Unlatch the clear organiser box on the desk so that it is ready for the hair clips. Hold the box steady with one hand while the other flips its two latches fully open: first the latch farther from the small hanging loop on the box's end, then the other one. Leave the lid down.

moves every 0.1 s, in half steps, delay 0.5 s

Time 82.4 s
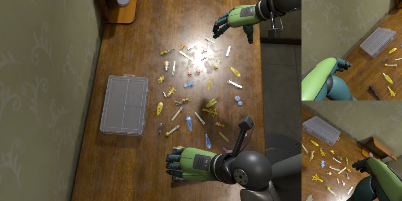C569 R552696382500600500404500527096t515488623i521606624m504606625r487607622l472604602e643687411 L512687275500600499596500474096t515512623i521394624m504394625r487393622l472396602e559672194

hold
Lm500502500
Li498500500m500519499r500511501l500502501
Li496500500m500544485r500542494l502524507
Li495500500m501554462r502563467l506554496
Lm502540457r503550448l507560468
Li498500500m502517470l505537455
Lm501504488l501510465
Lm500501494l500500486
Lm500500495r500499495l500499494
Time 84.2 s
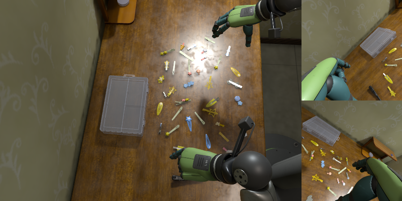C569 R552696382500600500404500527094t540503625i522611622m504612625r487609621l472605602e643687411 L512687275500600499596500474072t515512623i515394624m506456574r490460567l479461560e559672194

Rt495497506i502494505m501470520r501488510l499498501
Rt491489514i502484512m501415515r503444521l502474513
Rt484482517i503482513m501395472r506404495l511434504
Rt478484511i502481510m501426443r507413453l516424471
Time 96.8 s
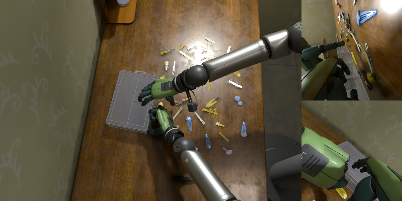C569 R485743342481598493402481499096t515488623i520603625m504614623r488606622l471605602e597680367 L477749324421559517479500402023t516480606i517427607m506456575r490460566l478461560e548681230

Ri501489503m501465503r500501500
Rm500465502
Ri501491502
R524556506
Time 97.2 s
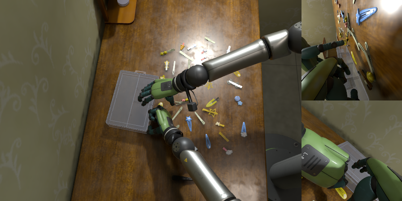C569 R485743342481598493402480499096t515488623i520602625m504613624r488606622l471605602e597680367 L476749324421559516480500402023t517480606i517427607m506456575r490460566l478461560e548681230

Ri502492501 L496502500t500497500i500502500
Ri502493501m501470503 L496502500500500500500t500495500i500505501
Lt500495500
Ri501491502m501473504 Li501505500
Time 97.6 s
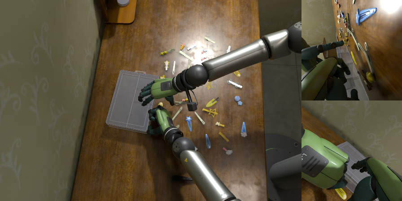C569 R485743342480598493402480499096t515488623i520600626m504609624r488607622l471605602e597679367 L476749324421559516480500402023t517480606i517427607m506456575r490460566l478461560e548681230

Ri501490503m501473505 Lt500498500i501505500
Ri501489503m501474505 L495504502i501505500
Ri501492501m501475505 L493504501t500498500i500505500
Ri501494501 Lt500497500i500505500
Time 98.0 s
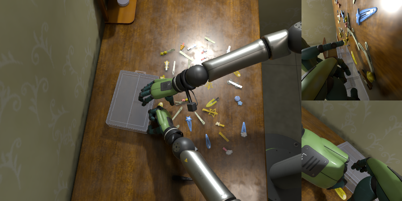C569 R485743342480598493402480499096t515487623i521600626m503606623r488607622l471605602e597679367 L476749324421559516480500402019t517477606i517430608m506456575r490460566l478461560e548681230

Ri501496500m501476504 Lt499499499i500502499m500500499l500500499
Ri500496501 L491504501t500493497i502507496m500500497r500499498l501500498
Lt501486495i503513493r500500497l501500497
R523560507i500496501m502476505 Lt501484494i503516492m500500497r500500497
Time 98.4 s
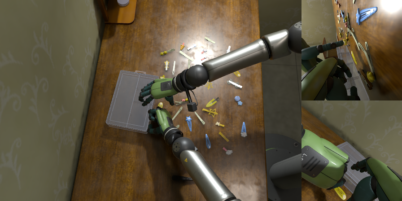C569 R485743342480598493402480499096t515487623i521598627m504605625r488607622l471605602e597679367 L476749325421559516480500402013t518474606i518435608m506456575r490460566l478461560e548681230

Rm502477505 Lt500483493i502517491m500500497r500500497l501500497
R523558507 Li502518490m500500497r500500497
Lm500500497r500500497l500500498
Ri500497500 L490504502m500500497r500500497l500500498
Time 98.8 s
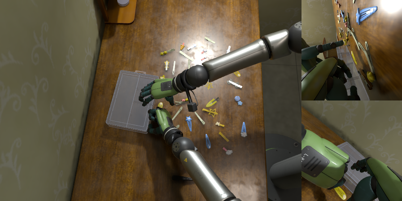C569 R485743342480598494402480499096t515487623i521598626m503606625r488607622l471605602e597679367 L476749324421559517480500402012t518473606i518436608m506456573r490460565l479461559e548681230

R523558507m502478504
Ri499496501m503478504 Lm500500497r500499497l500499498
Ri499495501
L496504500m500500497l500499498
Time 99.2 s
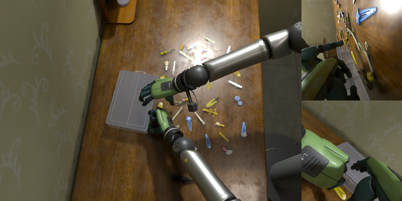C569 R485742342480598494402480499096t515487623i521598626m503606625r488607622l471605602e597679367 L476749324421559516480500402011t518472607i518436608m506456569r490460561l479461555e548681230

Ri499496501 L500504500
Ri499496501 L503504499m500499498r499499499l500499499
L503504499t501487493i503514492l500499499
Ri499497500 Lt501486493i503514492r500498499
Ri499498500m503479504 Lt501485492i503516490
Ri499497501 Lt501483491i503518489
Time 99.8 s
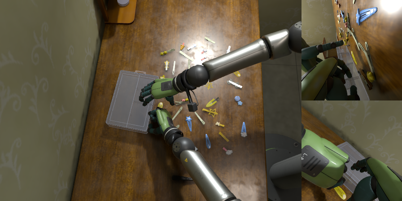C569 R485743342480598494402480499096t515487623i521597626m504606625r488607622l471605602e597679367 L476749324421559516480500402011t518472607i518436608m506456564r490459557l479460552e548681230

hold
hold
Ri499499500m503479504
Ri499500499
Ri499501499m503480504 L501508498
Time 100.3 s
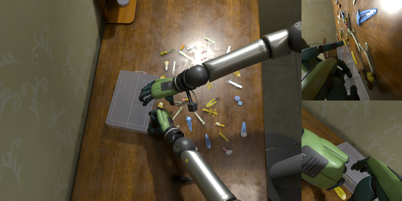C569 R485743342480598494402480499096t515487623i521597626m504606625r488607622l471605602e597679367 L477749324420558516480500402011t518472607i518437609m506455563r490458556l478458551e548681230

Ri499500500 L503508497
Ri499500500 L508508497
R522556505m502480504 Lt502483491i499509496
Lt502488495i500504502
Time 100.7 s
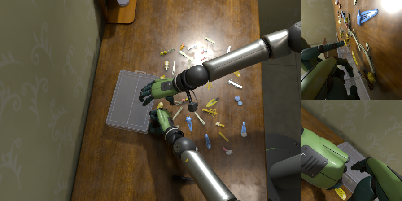C569 R485743342480598493402480500096t515487623i521597627m504606625r488607622l471605602e597679367 L477748324421558517480500402011t518472608i523437609m506455562r490457556l478458551e549681229

Ri499499500 L496504498i500505500
Ri499498500 Lt500502502i499499505m500501512r500503510l501503509
L496504500t500500502
Ri500497501 Lt500498502
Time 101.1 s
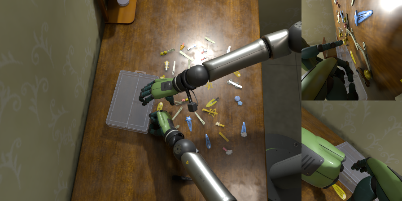C569 R485743342480598494402480500096t515487623i520598626m504606625r488607622l471605602e597680367 L478749323421559516480500402000t517464604i521452600m506455562r490457556l478458551e549682228

Ri500497501 L497504501t500502500i499493501m500500502
Ri500496501 Lt500508501i498487500m500500501
Ri500496501 L497504501t500513501i498485500
Lt499513499i498484500
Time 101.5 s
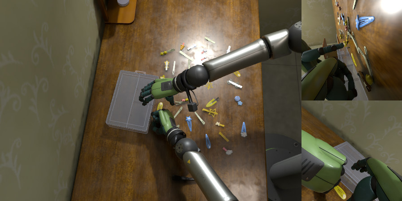C569 R485743342480598494402480500096t515487623i520599626m504606625r488607622l471605602e597680367 L479749324421559517480500402000t518461604i520450605m506456565r490458558l478460553e549682228

Ri500495501 Lt499511499
hold
hold
Rm502480504
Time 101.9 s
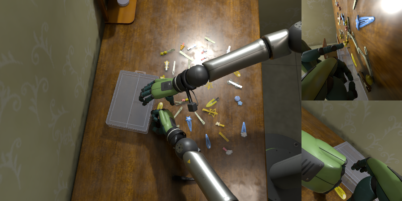C569 R485743342480598494402480500096t515487623i520598626m504606625r488607622l471605602e597679367 L479749324421559517480500402000t517464606i519442608m506457574r490460566l479461560e549682228

hold
Ri501495501
Rm501481504
hold
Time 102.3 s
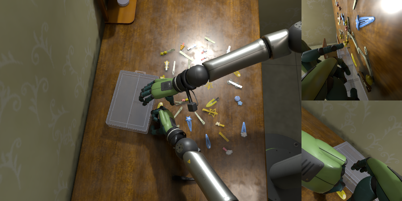C569 R485743342480598494402480500096t515487623i520597626m504606625r488607622l471605602e597679367 L479749324421559516480500402022t516479606i517427608m506457575r490460566l479461560e549682228

hold
hold
Rm501481505
L496506500
L493508501
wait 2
Ri500494501
hold
L495502502
L490500502
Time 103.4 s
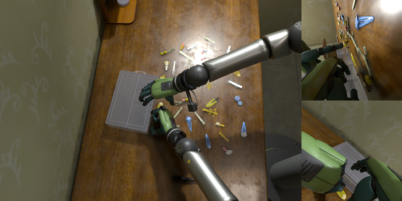C569 R485743342480598494402480500096t515487623i521597626m504606625r488607622l471605602e597679367 L478749324421559516480500402023t516479606i517427608m506457575r490460566l479461560e549682229

Rm502481504 L488500504
L486502503
L488504504
L488504502
L490504502
Rm501481504
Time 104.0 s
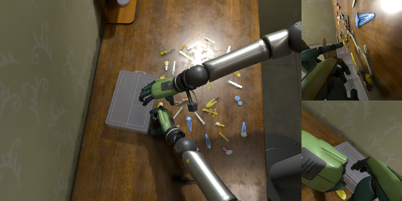C569 R485743342480598494402480500096t515487623i521597626m504606625r488607622l471605602e597679367 L477749324421559516480500402023t516479606i517427608m506457575r490460566l479461560e549682229

hold
Lt499501501
Li499499501
Lt500496501i500504501
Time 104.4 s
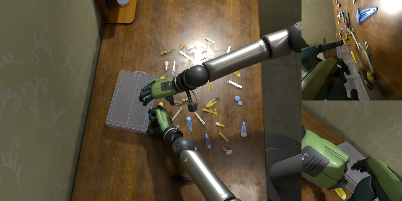C569 R485743342480598494402480500096t515487623i521597626m504607625r488607622l471605602e597679367 L476749325421559517480500402023t517480606i517427607m506457575r490460566l479461560e548681230

hold
Lt500495500i501505500
Li501505500
Lt499497500i500505500
Li500505500
L491502501t499502500i500505500
Rm502482503 Li501505500
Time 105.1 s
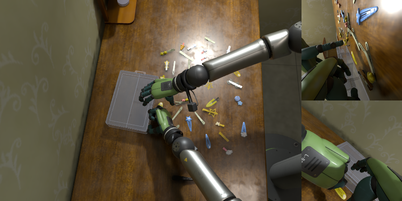C569 R485743342480598493402480500096t515487623i521597626m504607625r488607622l471605602e597679367 L476749325421559517480500402019t518477607i517430608m506457575r490460566l479461560e548681231

Lt499499500i500501500
Lt500490498i501505497m500500498r500499499l500499498
Lt500484495i502511494m500500497r500500497l501500497
Rm501481504 Lt501482493i503514492m500500497l501500497
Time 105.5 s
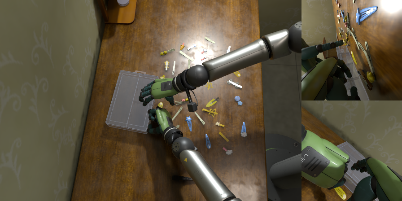C569 R485743342480598494402480500096t515487623i521597626m504606625r488607622l471605602e597679367 L476749325421559516480500402013t518475606i518436607m506457575r490460566l479461560e548681231

L490502502m500500497r500500497l501500497
L490504502t500484493i502516491m500500497r500500497
Lm500500497r500500497l500500498
Lm500500497r500500497l500500498
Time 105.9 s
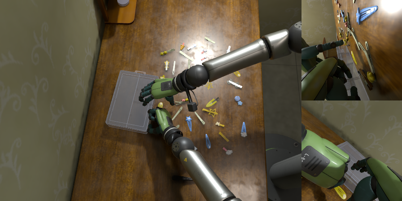C569 R485743342480598493402480500096t515487623i521597626m504607625r488607622l471605602e597679367 L476749325421559516480500402012t518474606i518437607m506457573r490460565l479461559e548681231

hold
Lm500500497r500499498l500499498
Rm501480504
L497504501m500500497r499499498
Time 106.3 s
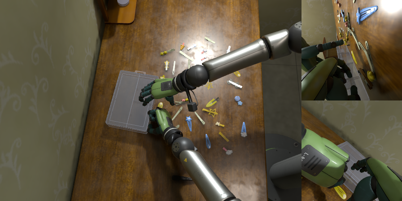C569 R485743342480598493402480500096t515487623i521598626m504607625r488607622l471605602e597679367 L476749324421559516480500402011t518473607i518437608m506457569r491460561l479461555e548681230

L500504500
Rm501480505 L503504499t500486493i503515491m500499498r499499499l500499499
Lt500491495i502511494r500499499
R523556507 Lm500499499l500499499
L502504501t500489494i502513493r500499499l500499499
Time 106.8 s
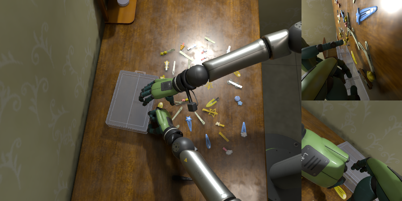C569 R485743342480598493402480500096t515487623i521597626m504607625r488607622l471605602e597679367 L476749324421559516480500402011t518473607i518437608m506456565r491459558l479460552e548681230

Lt501488493i503514492r500498499
Lt501486492i504516491
Lt501485492i504516490
Li501516490
R521556507 Lt501483492i497511495
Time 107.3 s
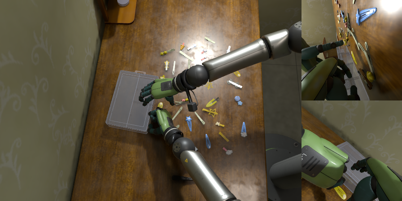C569 R485743342480598493402480499096t515487623i521597626m504607625r488607622l471605602e597679367 L476749324421558516480500402011t518472607i518436608m506456563r490458557l478459551e548681230

Lt502485493i499503502
Rm502480504 L507502509t502485493i499503503
L508502512501500498500t502484492i499504501
L505504513t502483490i500506498
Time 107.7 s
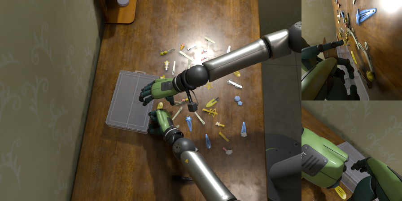C569 R485743342480598493402480499096t515487623i521597626m504607625r488607622l471605602e597680367 L476749323420559516480500402001t518468606i523449601m506455563r490457556l478458551e548681229

Lt503480489i501509496
Lt503479488i501510494
L497504501500500500500i502511493
Lt503478488
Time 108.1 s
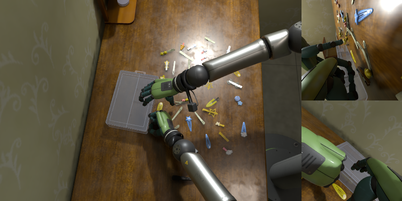C569 R485743342480598494402480500096t515487623i521597626m504607625r488607622l471605602e597680367 L476749322420559516480499402000t517465606i522453603m506455563r490457556l478458551e549681228

Lt503479488i503512491
Rm501479504 L498504506t503480488i503512490
Lt503481488
Lt503482489i503510491r500500501l500500501
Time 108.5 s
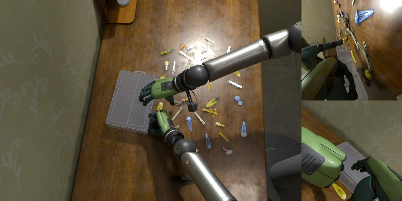C569 R485743342480598493402480500096t515487623i521597626m504607625r488607622l471605602e597679367 L476749322421559515481499402000t517464607i520454605m506455563r490457556l478458551e549681228

L500504506t502492495i501498497m500501504r500502504l500500502
L502504505t500509499i498485501m500501505r500504505l501503504
L504504506t500515499i497476502m500501509r500502508l501503507
L507502505503500497500t500517501m500500506r500501506l500501504
L503502503509500495500i498487501m500500506l500500502
L501504507513500495500t500505500i499495500r500500502l500500502
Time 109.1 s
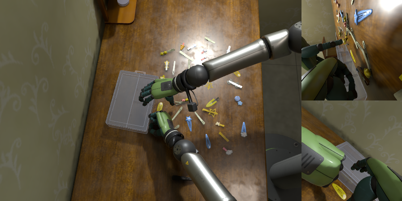C569 R485743342480598493402480500096t515487623i521597626m504607625r488607622l471605602e597679367 L476749322420559515481499402000t517462607i520453606m506455563r490457556l478458551e549681228

R523556507 L500504511516498494500
L498502510513498495500
L498504506508500497500
hold
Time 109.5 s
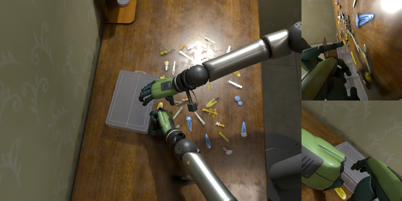C569 R485743342480598493402480499096t515487623i521597626m504607625r488607622l471605602e597679367 L478749323421559516481501402020t517478607i517430608m506457572r490460564l478461557e549682228

hold
L493504501
L488504502
L486502503
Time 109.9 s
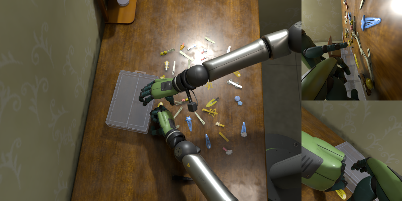C569 R485743342480598493402480499096t515487623i521597626m504607625r488607622l471605602e597679367 L479749325423560522482512402024t517480606i517426608m506457574r490460566l478461559e552686228

L488502504
L488502504
L488504502
hold
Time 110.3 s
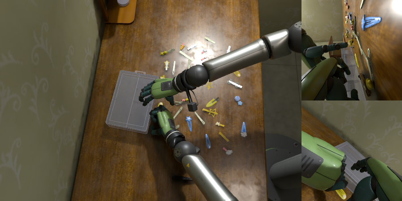C569 R485743342480598493402480499096t515487623i521597626m504607625r488607622l471605602e597679367 L478749325423560522482512403024t517480606i517426608m506457574r490460566l478461559e552686228

L491504501t499500500
hold
Rm501478504
Lt499499500i499498501
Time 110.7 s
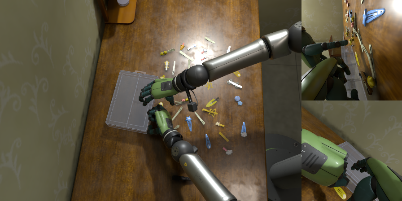C569 R485743342480598493402480499096t515487623i521597626m504607625r488607622l471605602e597679367 L476749325423560522481513403024t517480606i517427607m506457574r490460566l478461559e551685230

L490502498t500496500i500503501
L490502494i500504501
L490502492t500496500
L490502494t500496500i500504500
Li500504500
Li500504500
Rm501477504 Lt500498500i500504501
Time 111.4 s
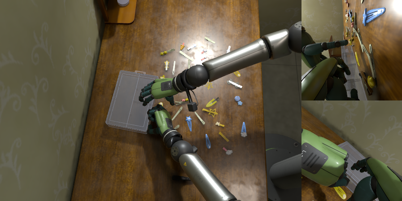C569 R485743342480598493402480499096t515487623i521597626m504607625r488607622l471605602e597679367 L476749326423560523481513403021t517479606i517428607m506457574r490460566l478461559e550685230

Lt499502500i500504501
Li500504501
Li501504500
Lt501494499i501504498m500500499r500500499
